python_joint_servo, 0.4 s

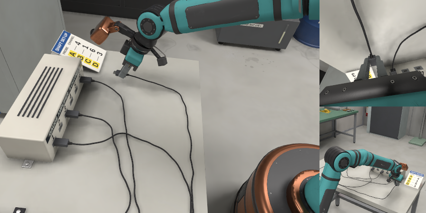R joints 34 17 99 9 40 -19, 762 -441 49, 40 -15 -91, 35 94 0, 19. Camera 823 246 628, -20 -65 -73, -98 19 9
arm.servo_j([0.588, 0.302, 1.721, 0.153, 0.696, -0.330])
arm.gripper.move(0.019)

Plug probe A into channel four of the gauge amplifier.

arm.servo_j([0.458, 0.292, 1.686, 0.103, 0.734, -0.230])
arm.gripper.move(0.000)
